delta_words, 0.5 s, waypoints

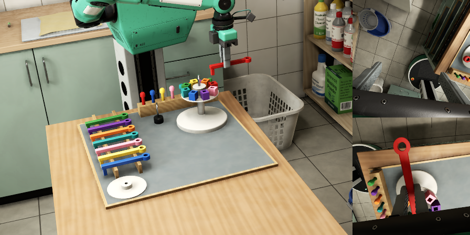R 94 737 1773, 1 100 -1, 33 -1 -94, 13. L 372 556 1897, 0 100 0, -90 0 -44, 110. Base. Camera 1794, -4 46 89, 100 9 0

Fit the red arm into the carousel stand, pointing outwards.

R down 16 near 1 tipaway 0 close 13 L right 0 tipaway 0 B500500500
